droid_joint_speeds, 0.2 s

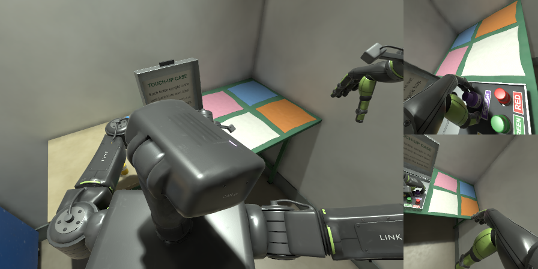R joints 24 117 20 92 116 -94 11, 315 -451 1197, 0 0 -100, 100 0 0, 96, tips 15 -12 123, 21 106 124, 4 106 125, -13 107 122, -28 104 102. L joints 90 5 -90 84 56 -72 66, 527 -109 856, 1 0 -100, -95 33 -1, 48, tips 15 -15 124, 23 -79 126, 6 -79 125, -10 -39 64, -22 -40 57. Torso joints 294. Base. Camera -129 -58 1497, 73 1 -68, 1 -100 -1

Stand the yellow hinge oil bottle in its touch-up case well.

[0.00, 0.00, 0.00, 0.00, 0.00, 0.00, 0.00, 0.00, 0.000, 0.000, 0.000, 0.000, 0.000, 0.000, 0.000, 0.000, 0.000, 0.000, 0.000, 0.000, 0.000, 0.000, 0.000, 0.04, 0.00, 0.04, 0.01, 0.05, -0.04, -0.02, 0.49, 0.000, 0.000, 0.000, 0.000, 0.000, 0.000, 0.000, 0.000, 0.000, 0.000, -0.005, 0.002, 0.003, 0.000, 0.008, 0.000, 0.000, 0.000, 0.00]
